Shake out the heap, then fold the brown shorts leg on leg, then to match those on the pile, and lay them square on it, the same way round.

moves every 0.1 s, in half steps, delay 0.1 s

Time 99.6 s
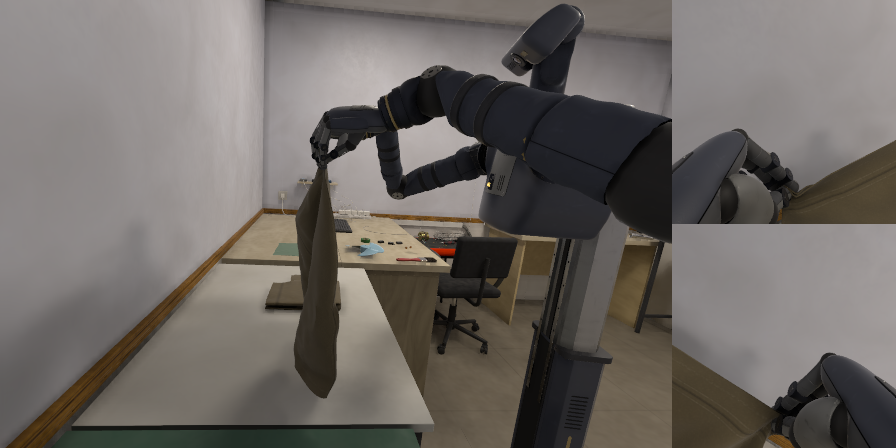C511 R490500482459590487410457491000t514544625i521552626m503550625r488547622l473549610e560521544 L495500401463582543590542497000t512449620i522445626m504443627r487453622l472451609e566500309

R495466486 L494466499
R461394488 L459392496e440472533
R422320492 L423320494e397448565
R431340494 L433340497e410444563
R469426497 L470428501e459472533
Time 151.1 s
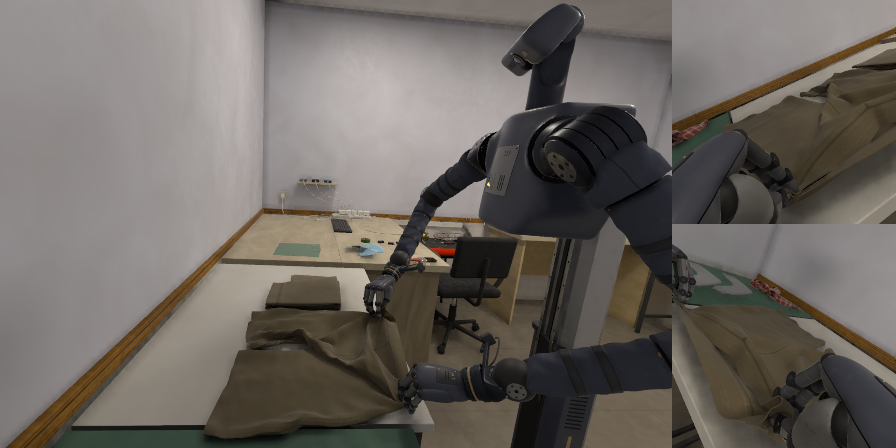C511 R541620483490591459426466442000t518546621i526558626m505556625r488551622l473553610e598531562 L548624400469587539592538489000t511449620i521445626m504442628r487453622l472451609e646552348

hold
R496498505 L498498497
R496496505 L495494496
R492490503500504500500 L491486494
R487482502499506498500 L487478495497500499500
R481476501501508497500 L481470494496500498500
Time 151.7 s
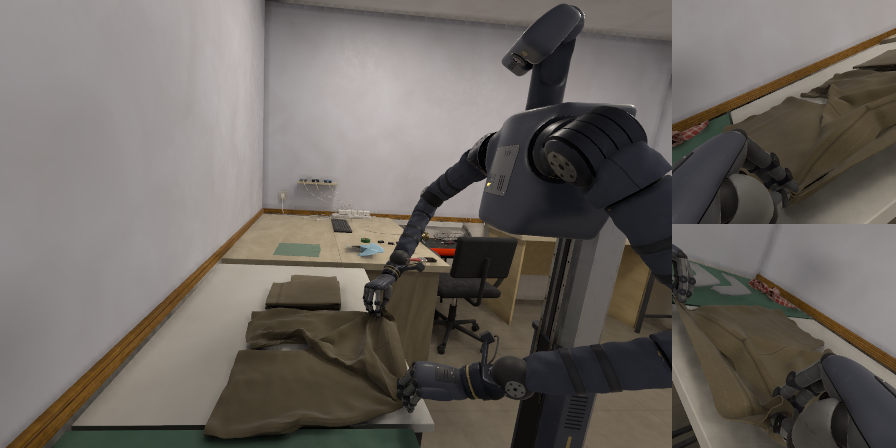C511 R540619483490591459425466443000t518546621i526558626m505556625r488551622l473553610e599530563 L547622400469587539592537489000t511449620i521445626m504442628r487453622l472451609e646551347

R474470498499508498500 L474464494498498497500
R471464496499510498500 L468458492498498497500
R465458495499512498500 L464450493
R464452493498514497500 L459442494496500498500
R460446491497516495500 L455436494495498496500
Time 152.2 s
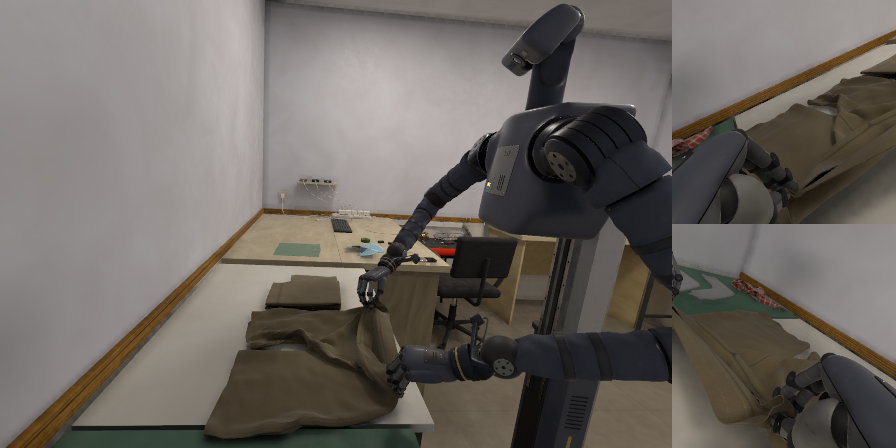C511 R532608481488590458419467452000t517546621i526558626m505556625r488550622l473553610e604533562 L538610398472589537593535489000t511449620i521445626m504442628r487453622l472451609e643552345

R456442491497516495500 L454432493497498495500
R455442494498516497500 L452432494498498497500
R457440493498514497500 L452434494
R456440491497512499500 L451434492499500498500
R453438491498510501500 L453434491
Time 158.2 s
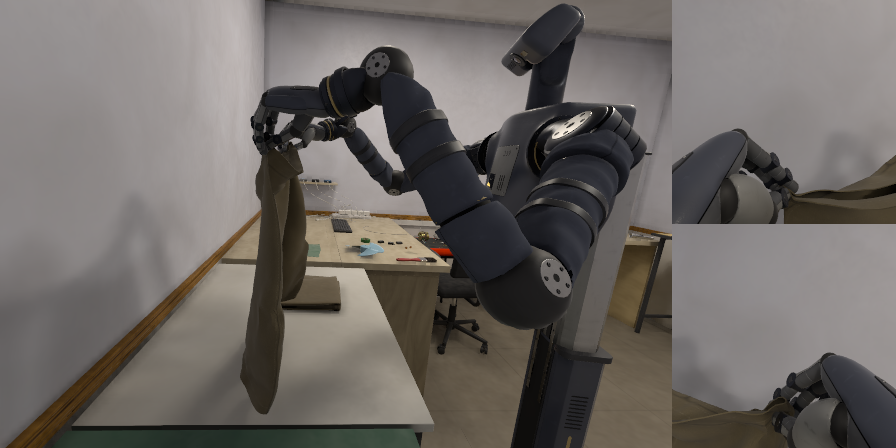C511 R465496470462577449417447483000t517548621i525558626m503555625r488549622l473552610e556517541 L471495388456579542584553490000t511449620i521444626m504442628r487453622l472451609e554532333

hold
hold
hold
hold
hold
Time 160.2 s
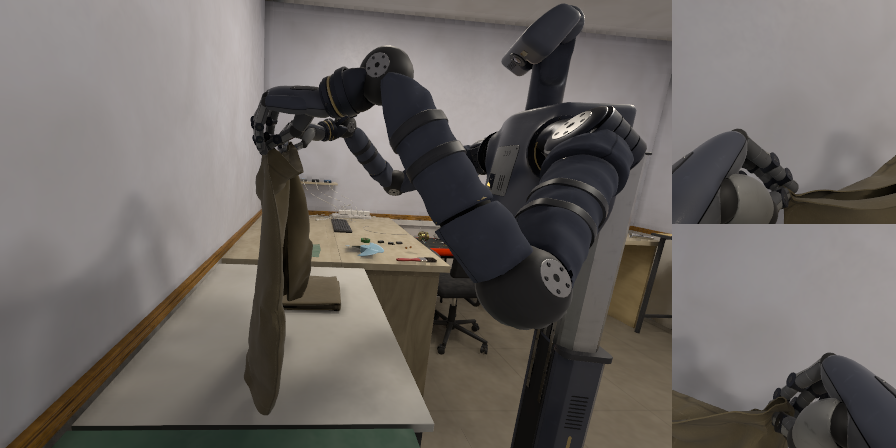C511 R466496470462577449417447483000t517548621i525558626m503555625r488549622l473552610e556517541 L471495388456579542584553490000t511449620i521444626m504442628r487453622l472451609e554532333

hold
hold
hold
hold
hold
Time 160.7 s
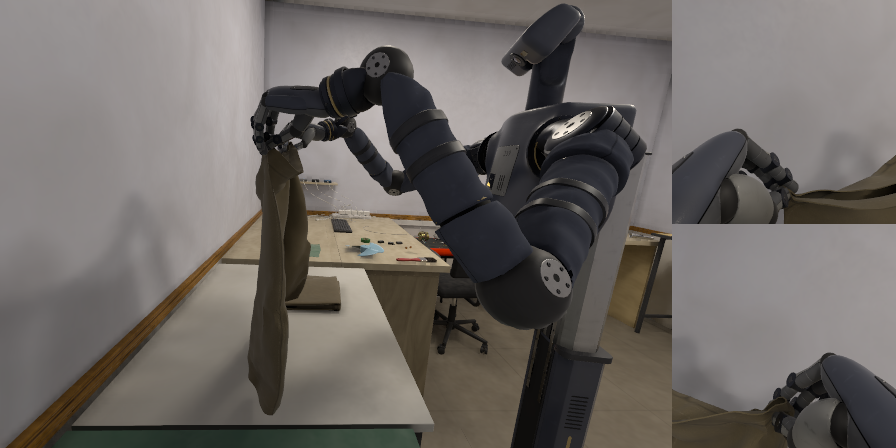C511 R465496470462577449417447483000t517548621i525558626m503555625r488549622l473552610e556517541 L471495388456579542584553490000t511449620i521444626m504442628r487453622l472451609e554532333

hold
hold
hold
hold
hold
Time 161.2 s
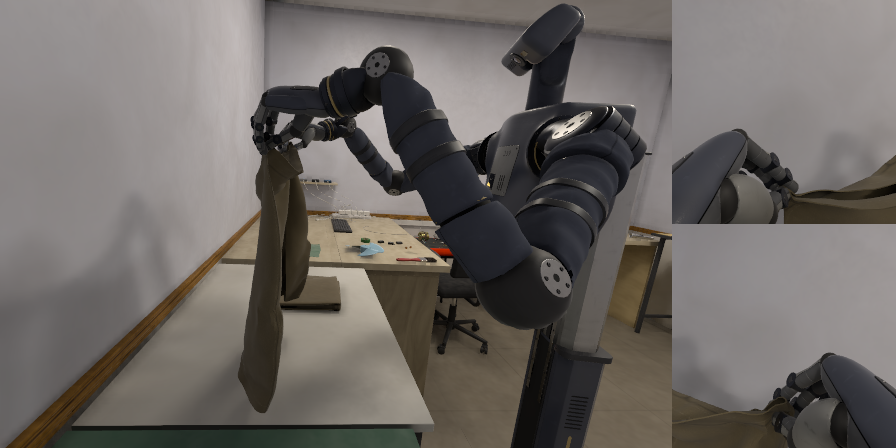C511 R465496470462577449417447483000t517548621i525558626m503555625r488549622l473552610e556517541 L471495388456579542584553490000t511449620i521444626m504442628r487453622l472451609e554532333

hold
hold
hold
R501498504
R500498507 L501498497
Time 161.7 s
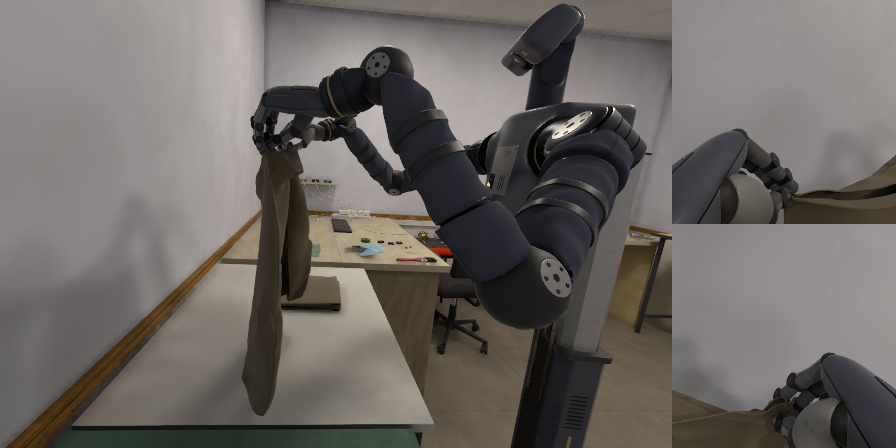C511 R466496470462577449417447483000t517548621i525558626m503555625r488549622l473552610e556517541 L471495388456579542584553490000t511449620i521444626m504442628r487453622l472451609e554532333

R501498509 L501498494
R501500509
R501500509 L502500496
R500498507 L501500494
R501498504 L502498496
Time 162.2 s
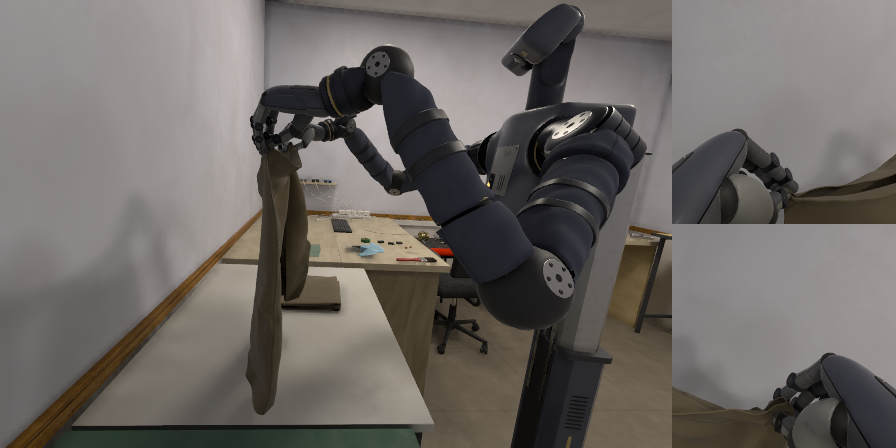C511 R465496472462577449417447483000t517548621i525558626m503555625r488549622l473552610e556517542 L471495387456579542585553490000t511449620i521444626m504442628r487453622l472451609e554532332

hold
hold
hold
hold
hold
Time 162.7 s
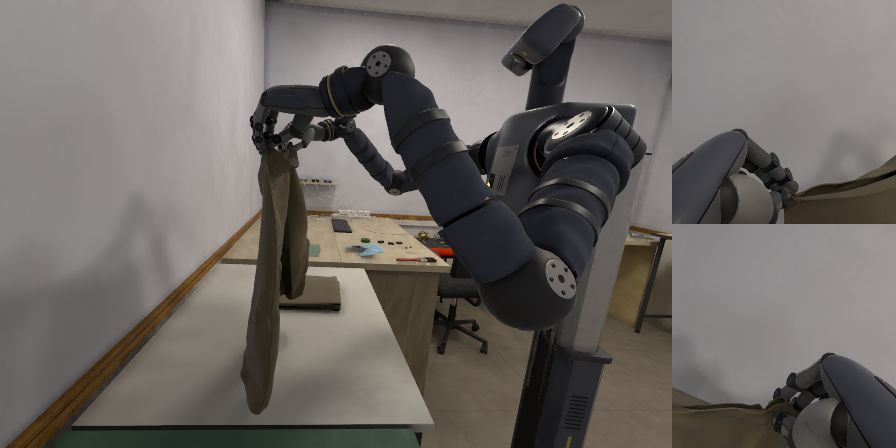C511 R465496472462577449417447483000t517548621i525558626m503555625r488549622l473552610e556517542 L471495386456579542584553490000t511449620i521444626m504442628r487453622l472451609e554532332

hold
hold
hold
hold
hold
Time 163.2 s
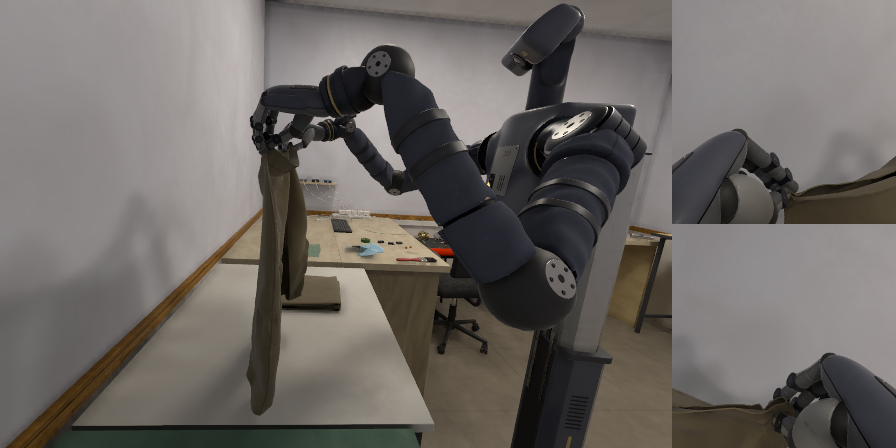C511 R465496472462577449417447483000t517548621i525558626m503555625r488549622l473552610e556517542 L471495386456579542584553490000t511449620i521444626m504442628r487453622l472451609e554532332

hold
hold
hold
hold
hold
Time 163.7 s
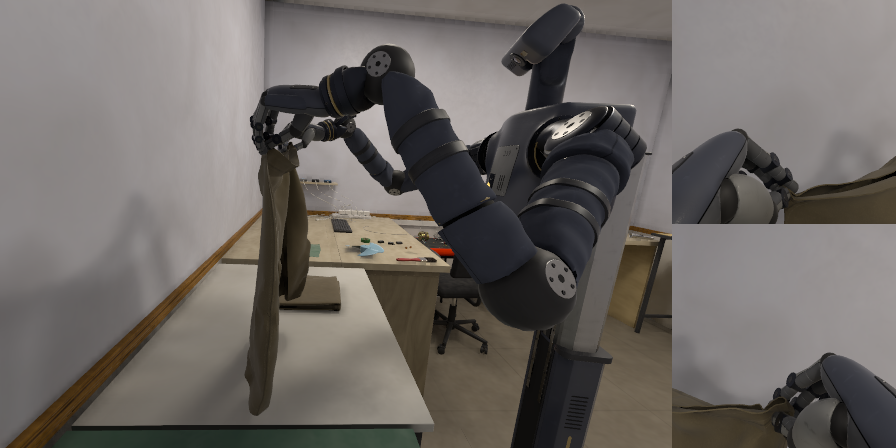C511 R465496472462577449417447483000t517548621i525558626m503555625r488549622l473552610e556517542 L471495386456579542584553490000t511449620i521444626m504442628r487453622l472451609e554532332

hold
hold
hold
hold
hold
hold
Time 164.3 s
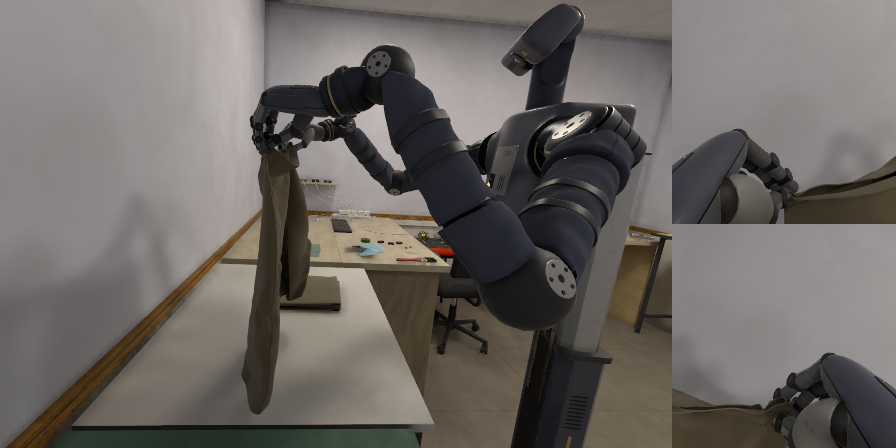C511 R465496472462577449417447483000t517548621i525558626m503555625r488549622l473552610e556517542 L471495386456579542584553490000t511449620i521444626m504442628r487453622l472451609e554532332

hold
hold
hold
hold
hold
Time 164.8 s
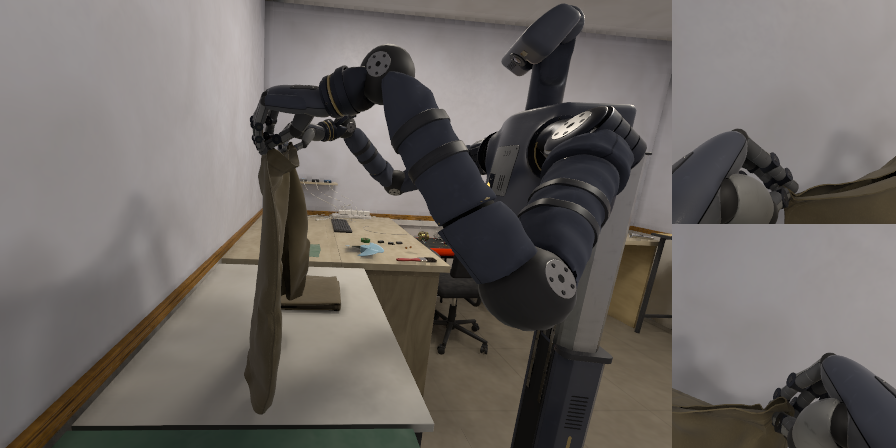C511 R465496472462577449417447483000t517548621i525558626m503555625r488549622l473552610e556517542 L471495386456579542584553490000t511449620i521444626m504442628r487453622l472451609e554532332

hold
hold
hold
hold
hold
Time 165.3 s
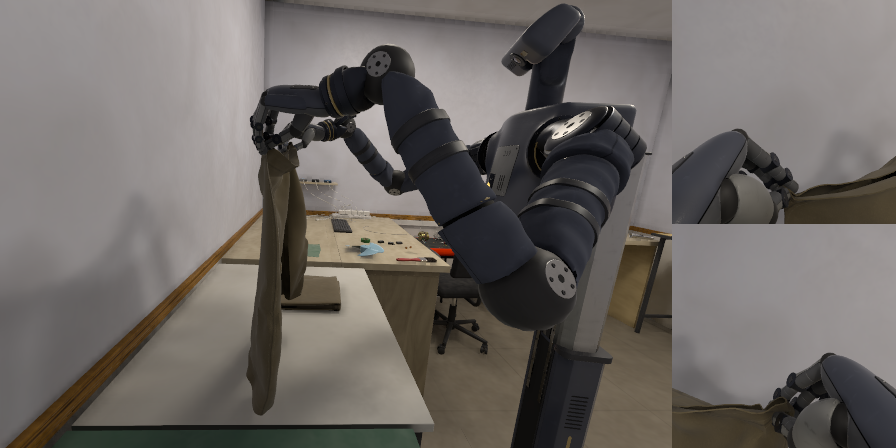C511 R465496472462577449417447483000t517548621i525558626m503555625r488549622l473552610e556517542 L471495386456579542584553490000t511449620i521444626m504442628r487453622l472451609e554532332

hold
hold
hold
hold
hold
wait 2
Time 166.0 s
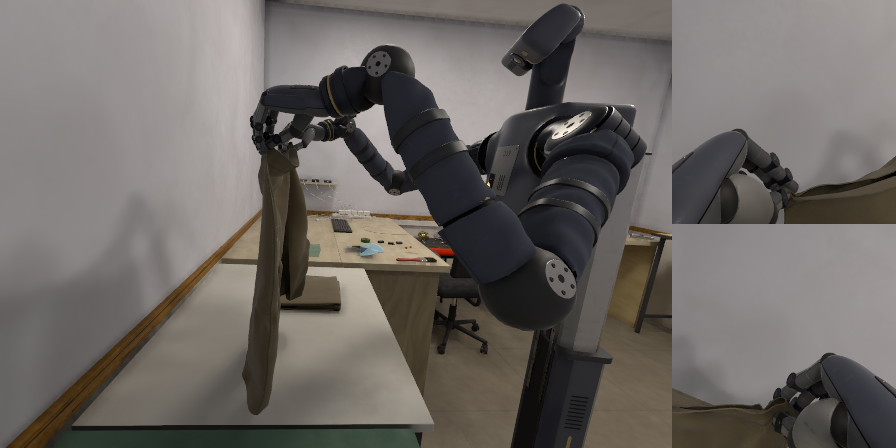C511 R465496472462577449417447483000t517548621i525558626m503555625r488549622l473552610e556517542 L471495386456579542584553490000t511449620i521444626m504442628r487453622l472451609e554532332

hold
hold
hold
hold
hold
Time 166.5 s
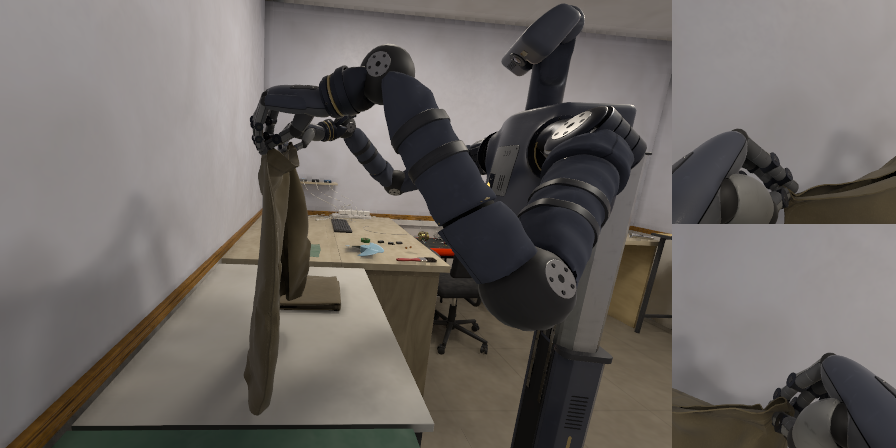C511 R465496472462577449417447483000t517548621i525558626m503555625r488549622l473552610e556517542 L471495386456579542584553490000t511449620i521445626m504442628r487453622l472451609e554532332

hold
hold
hold
R501498504497498495500 L501498497505504497500
R500498507493496490500 L499498496509506492500
R498498508491494487500e498488504 L498500497509506489500
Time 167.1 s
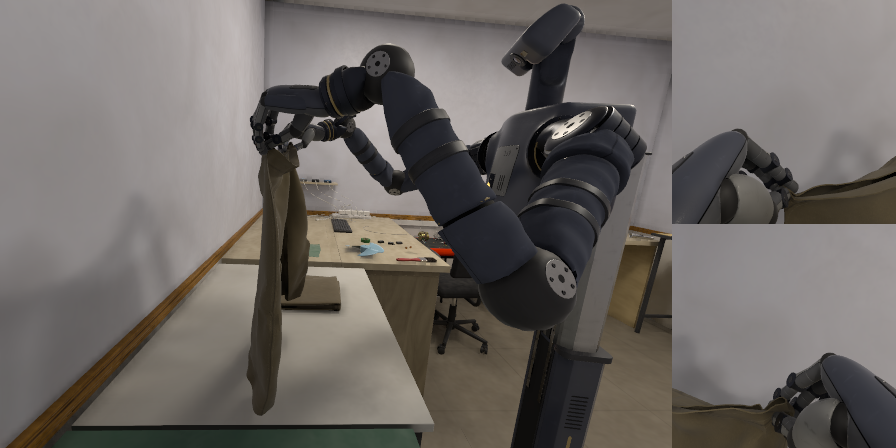C511 R465496473464577447416449483000t517548621i525558626m503555625r488549622l473552610e556517542 L471495386458579545585551490000t511449620i521445626m504442628r487453622l472451609e554532332

R498498508491494487500 L499500498508506487500
R498498511491494487500 L501500497508506487500
R498500508492496488500 L499498496509504489500
R501500504496498493500
hold
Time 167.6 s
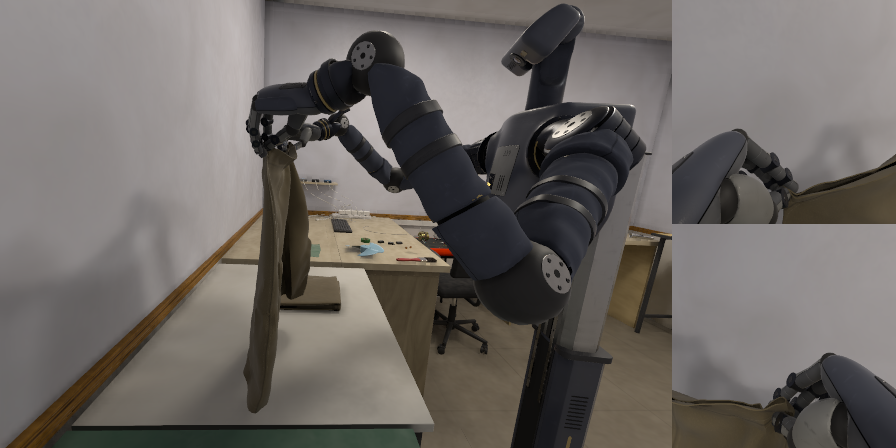C511 R465496474476576440411458482000t517548621i525558626m503555625r488549622l473552610e555515542 L471495386469579553590542490000t511449620i521445626m504442628r487453622l472451609e553530333

hold
L503498501500500500500
R501498502
R501498502
hold
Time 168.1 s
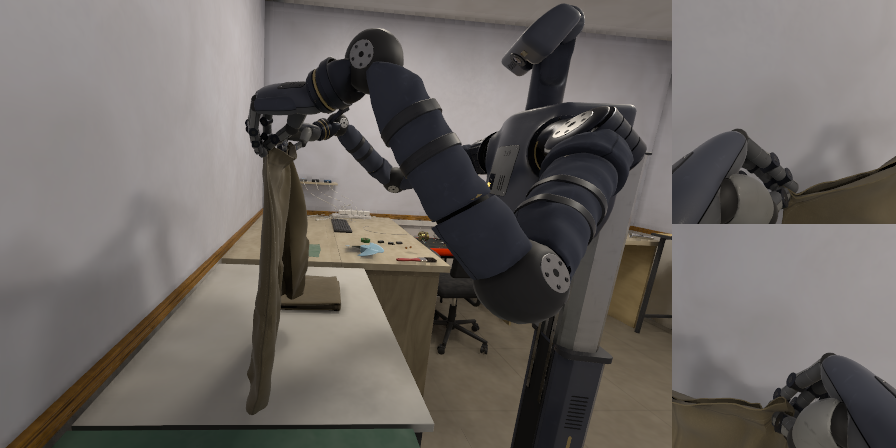C511 R465496474476576440411458482000t517548621i525558626m503555625r488549622l473552610e556515542 L471495386469579553590542490000t511449620i521445626m504442628r487453622l472451609e552530333

hold
R503498501
hold
hold
hold
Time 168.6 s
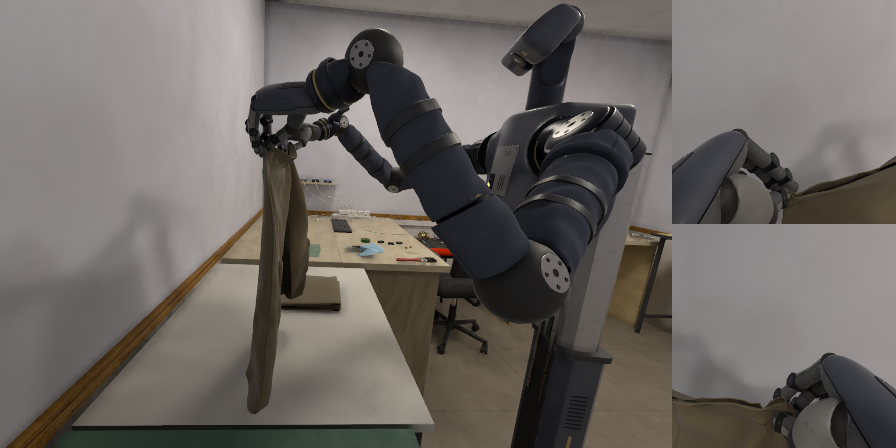C511 R465496474476576440411458482000t517548621i525558626m503555625r488549622l473552610e556515542 L471495386469579553590542490000t511449620i521445626m504442628r487453622l472451609e552530333

hold
hold
hold
hold
hold
hold
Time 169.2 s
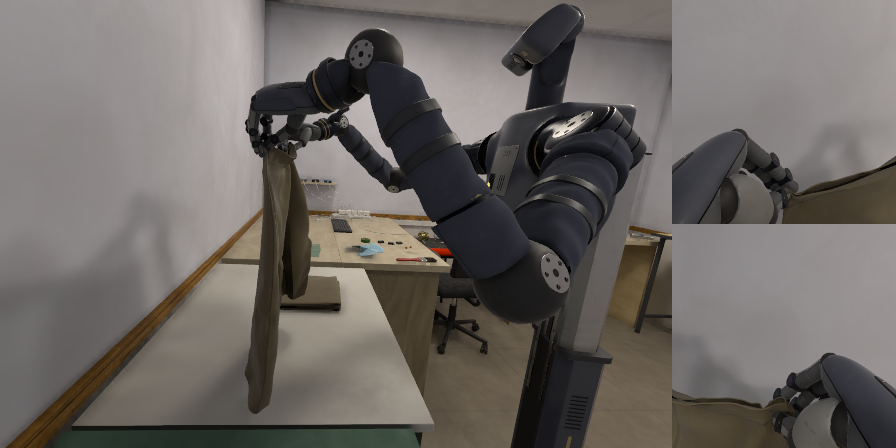C511 R465496474476576440411458482000t517548621i525558626m503555625r488549622l473552610e556515542 L471495386469579553590542490000t511449620i521445626m504442628r487453622l472451609e552530333

hold
hold
hold
hold
hold
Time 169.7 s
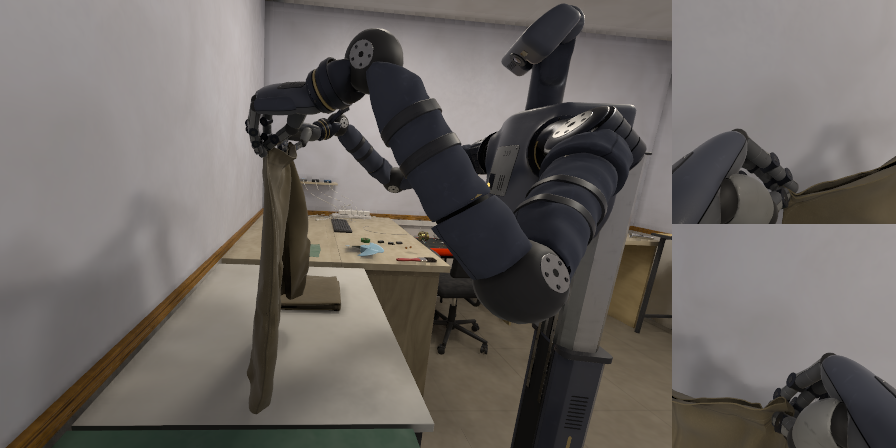C511 R465496474476576440411458482000t517548621i525558626m503555625r488549622l473552610e556515542 L471495386469579553590542490000t511449620i521445626m504442628r487453622l472451609e552530333

hold
hold
hold
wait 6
R502498506
R497486509 L497486499
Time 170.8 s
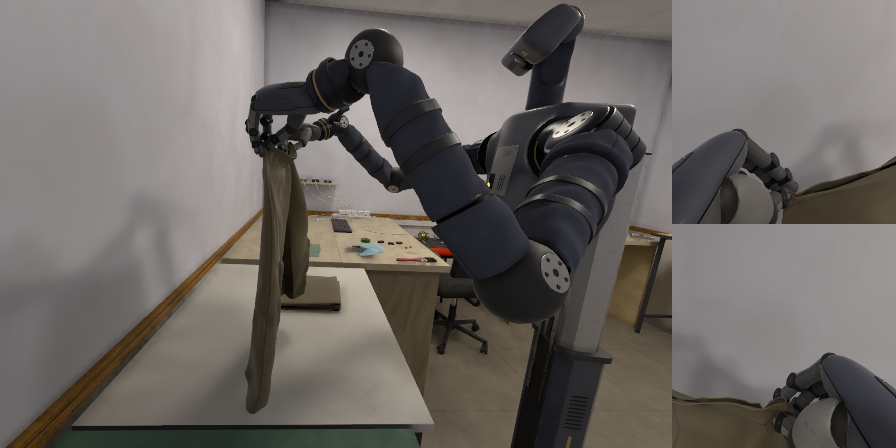C511 R465496475476576440411458482000t517548621i525558626m503555625r488549622l473552610e556515542 L471495386469579553590542490000t511449620i521445626m504442628r487453622l472451609e552530333

R473424506 L474424498e447452522
R450356500 L452358497e407400544
R443336498 L443338495
R466398496 L464396498500500500500
R499478498500500500500 L496476498e495478496
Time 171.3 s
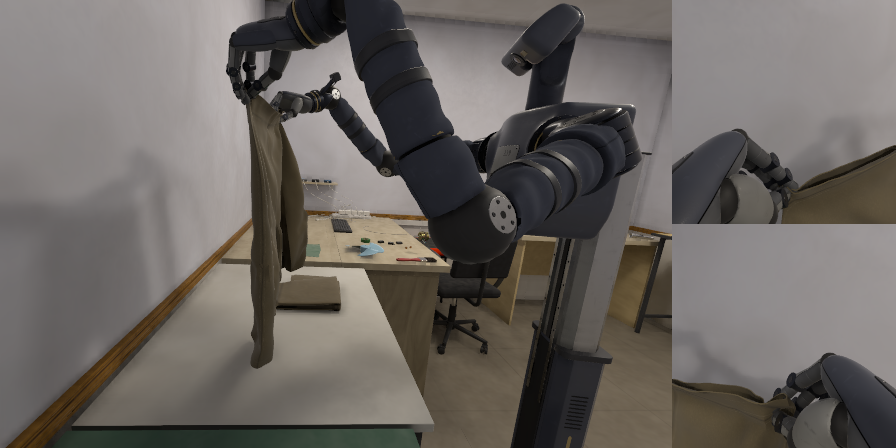C511 R455469475476576440411458482000t517548621i525558626m503555625r488549622l473552610e544493532 L461468385469579554590542489000t511449620i521445626m504442628r487453622l472451609e535508341

R534584504 L533582499e569546424
R562666506 L562666502e644560359
R561662504 L561662504e642534375
R534580501 L537582504e577504438
R493470500 L494472499e480500516
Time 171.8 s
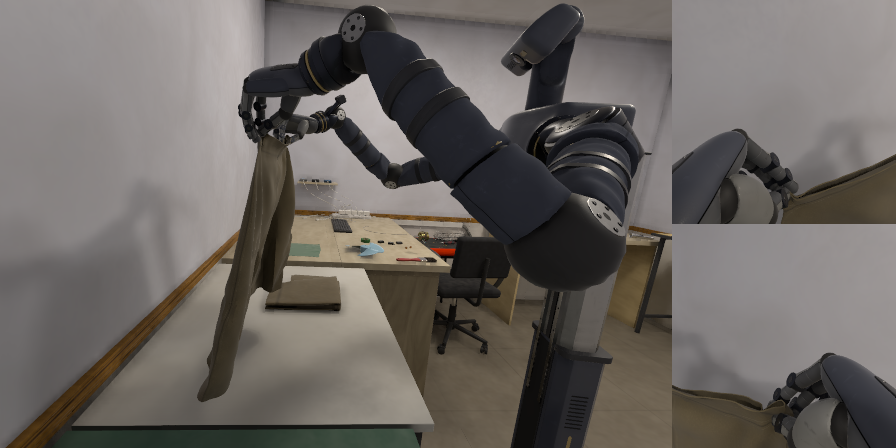C511 R465495476476576440411458482000t517548621i525558626m503555625r488549622l473552610e556515542 L471494385469579553590543490000t511449620i521445626m504442628r487453622l472451609e559516318

R451370499 L452370497e387484596
R431322498 L433324497e349446641
R454378500 L456380503e403446600
R493470500 L494470502e478484525
R538582503 L537580497e565542429
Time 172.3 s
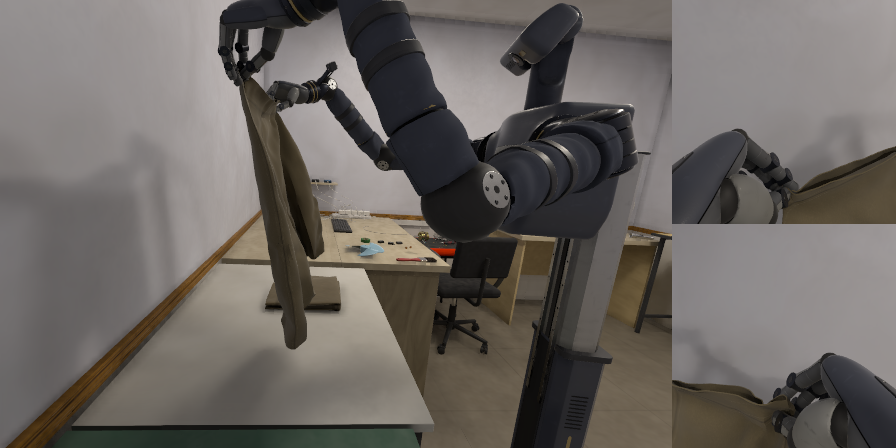C511 R454469475477576440411459482000t517548621i525558626m503555625r488549622l473552610e544494532 L461468386470579554590542489000t511449620i521445626m504442628r487453622l472451609e536509339

R569664502 L565664497e644556359
R562662502 L563662503e642530375
R532582500 L535584505e575502439
Le522498483
R498504504
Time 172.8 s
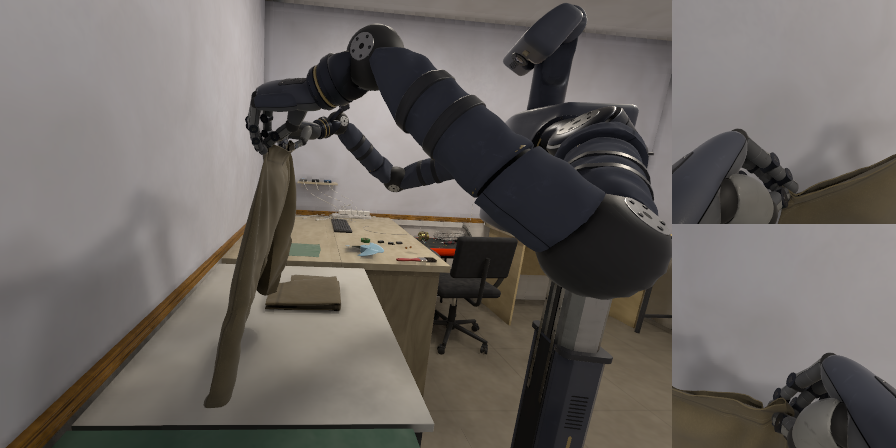C511 R465495475476576440411458482000t517548621i525558626m503555625r488549622l473552610e556515542 L472495386469578553590543490000t511449620i521445626m504442628r487453622l472451609e560515317

L498502501
hold
hold
hold
hold
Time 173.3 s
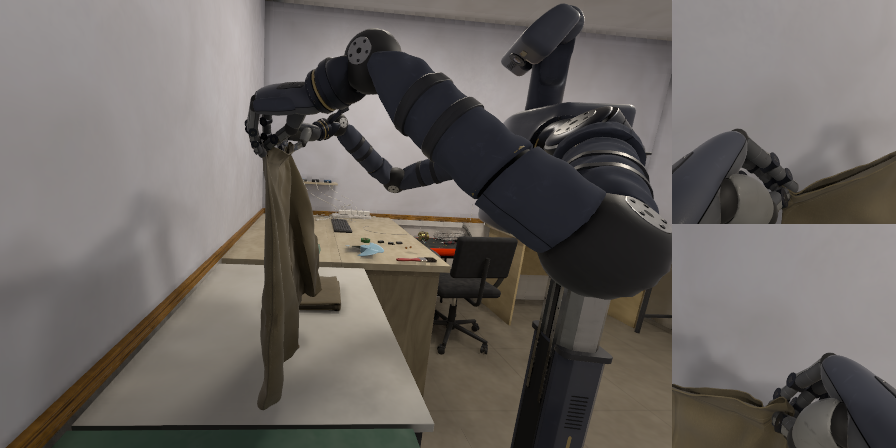C511 R465496476476576440411458482000t517548621i525558626m503555625r488549622l473552610e556515542 L471495386469579554590542490000t511449620i521445626m504442628r487453622l472451609e560515317

hold
hold
hold
hold
hold
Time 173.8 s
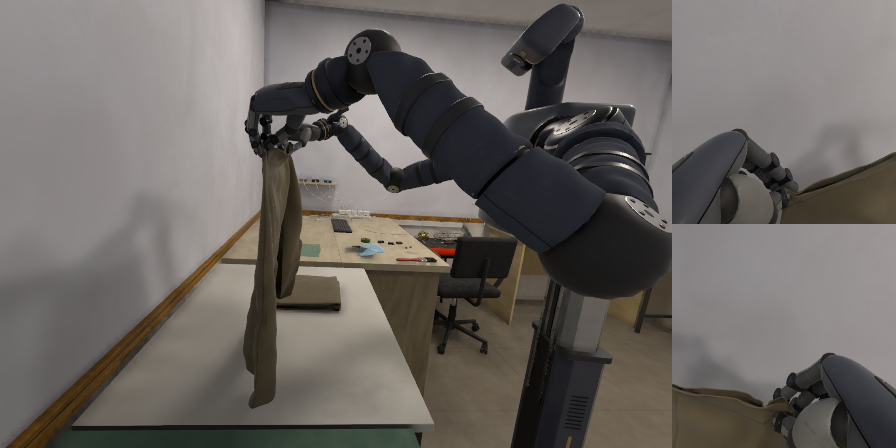C511 R465496476476576440411458482000t517548621i525558626m503555625r488549622l473552610e556515542 L471495386469579554590542490000t511449620i521445626m504442628r487453622l472451609e560515317

hold
hold
hold
hold
hold
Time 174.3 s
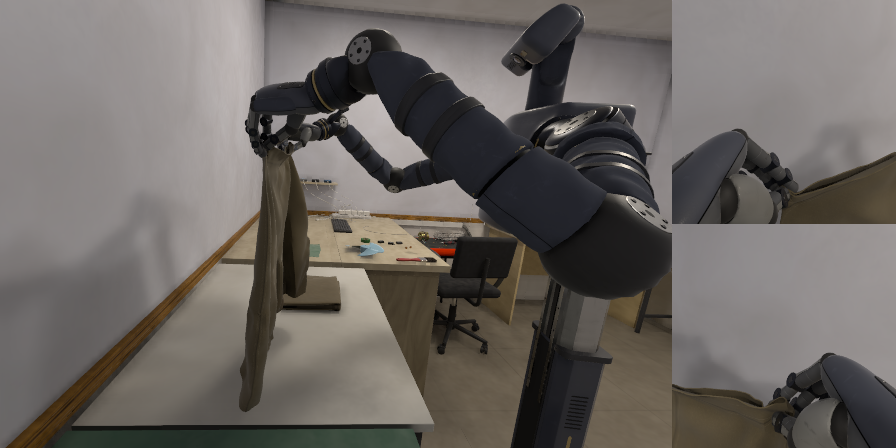C511 R465496476476576440411458482000t517548621i525558626m503555625r488549622l473552610e556515542 L471495386469579554590542490000t511449620i521445626m504442628r487453622l472451609e560515317

hold
hold
hold
hold
hold
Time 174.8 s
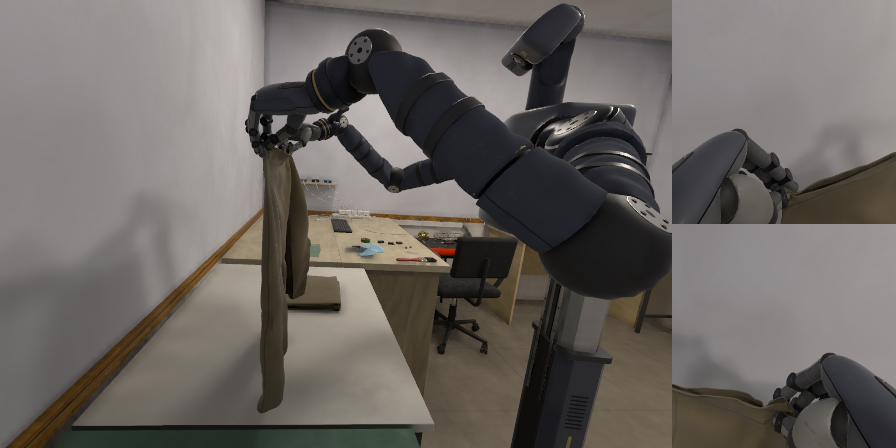C511 R465496476476576440411458482000t517548621i525558626m503555625r488549622l473552610e556515542 L471495386469579554590542490000t511449620i521445626m504442628r487453622l472451609e560515317

hold
hold
hold
hold
hold
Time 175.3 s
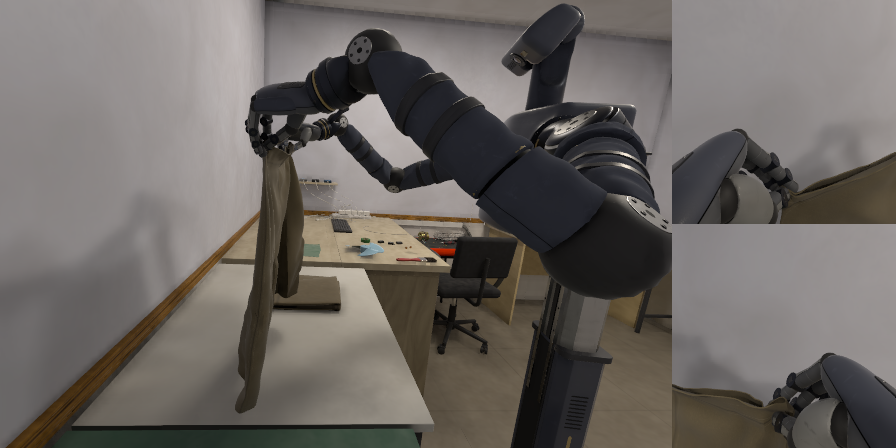C511 R465496476476576440411458482000t517548621i525558626m503555625r488549622l473552610e556515542 L471495386469579554590542490000t511449620i521445626m504442628r487453622l472451609e560515317

hold
hold
hold
hold
hold
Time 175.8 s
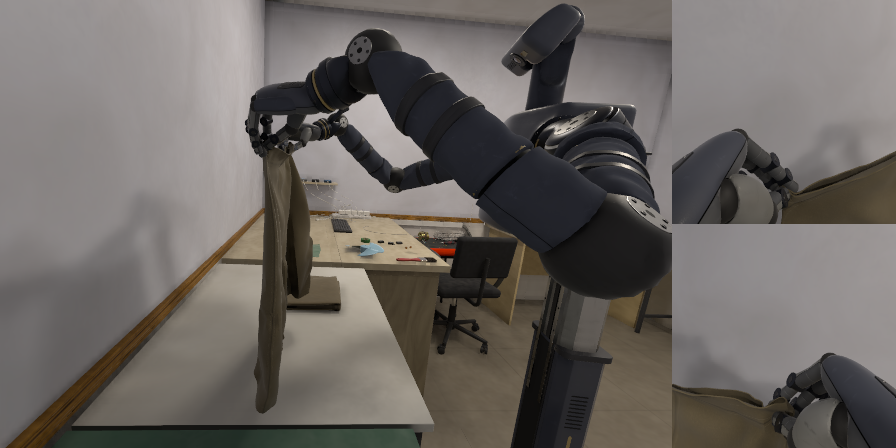C511 R465496476476576440411458482000t517548621i525558626m503555625r488549622l473552610e556515542 L471495386469579554590542490000t511449620i521445626m504442628r487453622l472451609e560515317

hold
hold
hold
hold
hold
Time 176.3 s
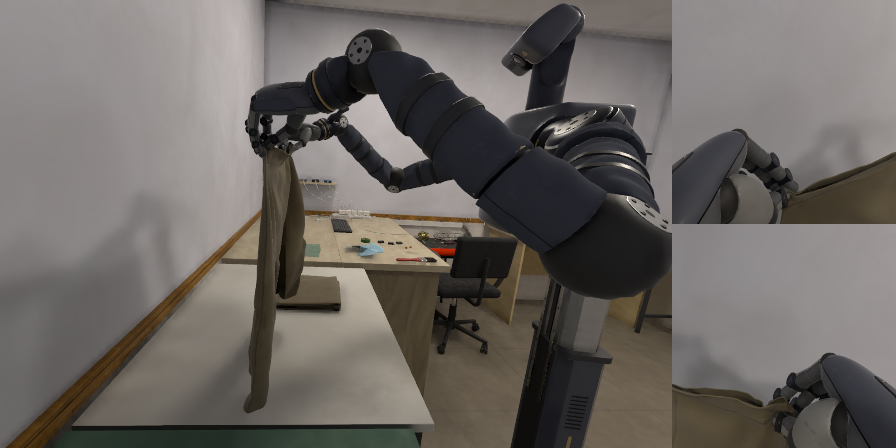C511 R465496476476576440411458482000t517548621i525558626m503555625r488549622l473552610e556515542 L471495386469579554590542490000t511449620i521445626m504442628r487453622l472451609e560515317

hold
hold
hold
hold
hold
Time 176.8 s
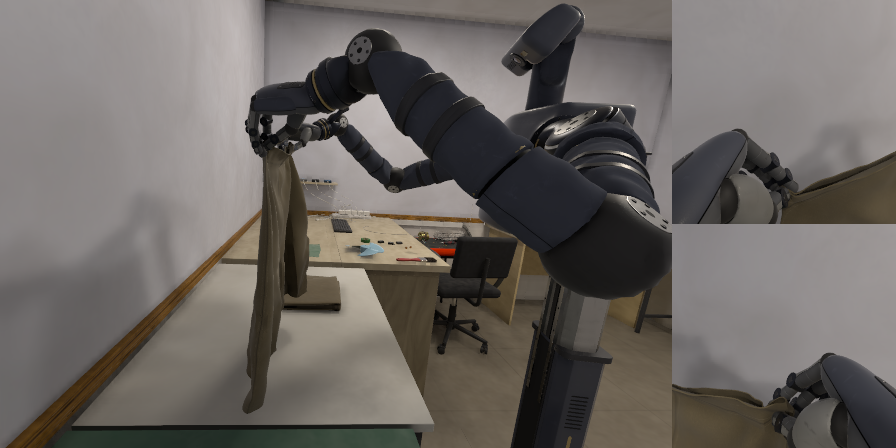C511 R465496476476576440411458482000t517548621i525558626m503555625r488549622l473552610e556515542 L471495386469579554590542490000t511449620i521445626m504442628r487453622l472451609e560515317

hold
hold
hold
hold
hold
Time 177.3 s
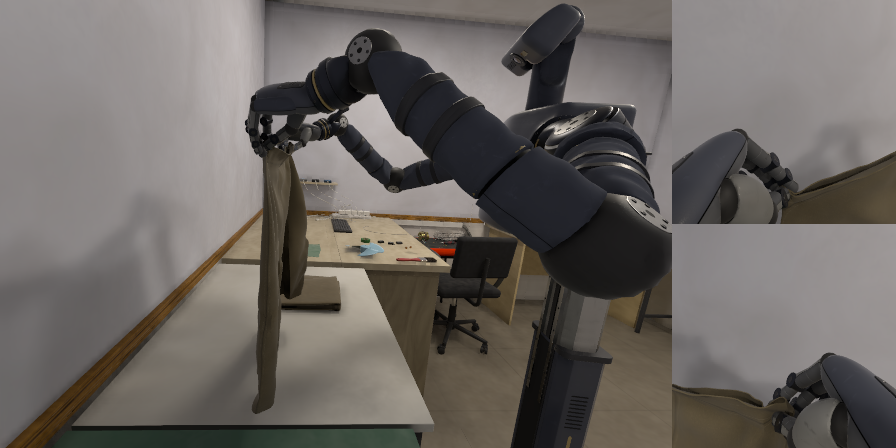C511 R465496476476576440411458482000t517548621i525558626m503555625r488549622l473552610e556515542 L471495386469579554590542490000t511449620i521445626m504442628r487453622l472451609e560515317

hold
hold
hold
hold
hold
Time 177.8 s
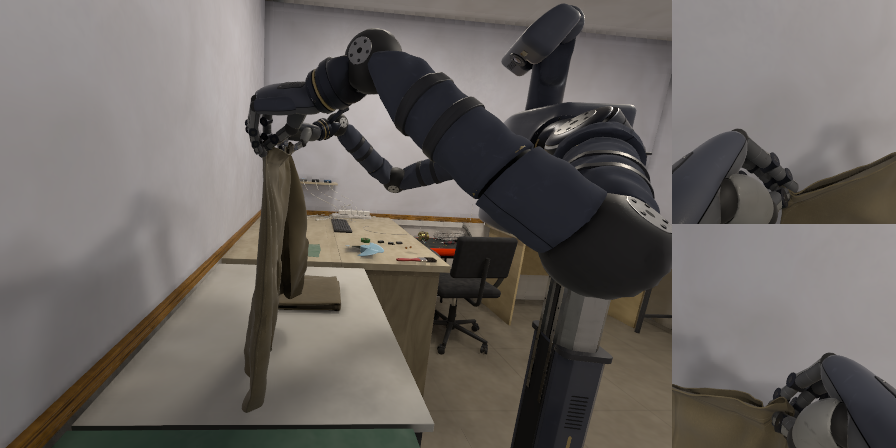C511 R465496476476576440411458482000t517548621i525558626m503555625r488549622l473552610e556515542 L471495386469579554590542490000t511449620i521445626m504442628r487453622l472451609e560515317

hold
hold
hold
hold
hold
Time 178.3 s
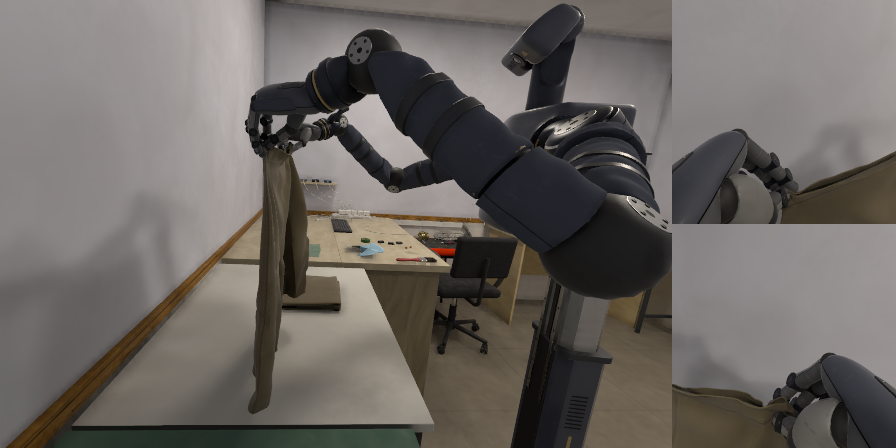C511 R465496476476576440411458482000t517548621i525558626m503555625r488549622l473552610e556515542 L471495386469579554590542490000t511449620i521445626m504442628r487453622l472451609e560515317

hold
hold
hold
hold
hold
